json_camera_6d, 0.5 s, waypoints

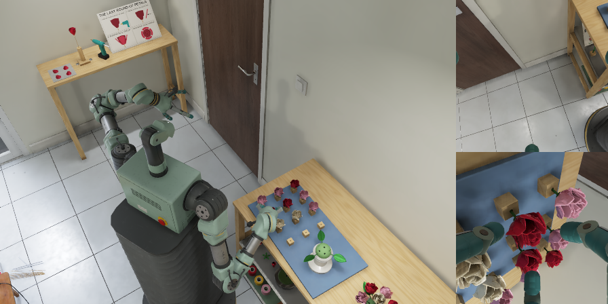R 198 289 1880, 16 -4 99, 11 -99 -6, 62, tips 0 -39 147, 34 20 147, -34 20 147. L -218 -201 1834, 65 18 73, 59 48 -65, 142, tips 0 82 147, 71 -41 147, -71 -41 147. Base. Camera 1708, -4 -67 -74
{"right": {"position": [0.198, 0.289, 1.880], "rotation": [-0.981, -0.121, 0.154, 0.114, -0.992, -0.056], "gripper": 0.062, "thumb": [0.000, -0.039, 0.147], "index": [0.034, 0.020, 0.147], "middle": [-0.034, 0.020, 0.147]}, "left": {"position": [-0.218, -0.201, 1.834], "rotation": [0.475, -0.856, -0.207, 0.590, 0.484, -0.646], "gripper": 0.142, "thumb": [0.000, 0.082, 0.147], "index": [0.071, -0.041, 0.147], "middle": [-0.071, -0.041, 0.147]}, "base": [0.000, 0.000, 0.000]}

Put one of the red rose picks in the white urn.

{"right": {"position": [0.209, 0.291, 1.926], "rotation": [-0.980, -0.123, 0.157, 0.115, -0.992, -0.056], "gripper": 0.062, "thumb": [0.000, -0.038, 0.147], "index": [0.034, 0.020, 0.147], "middle": [-0.034, 0.020, 0.147]}, "left": {"position": [-0.218, -0.201, 1.833], "rotation": [0.475, -0.855, -0.208, 0.590, 0.485, -0.645], "gripper": 0.142, "thumb": [0.000, 0.082, 0.147], "index": [0.071, -0.041, 0.147], "middle": [-0.071, -0.041, 0.147]}, "base": [0.000, 0.000, 0.000]}
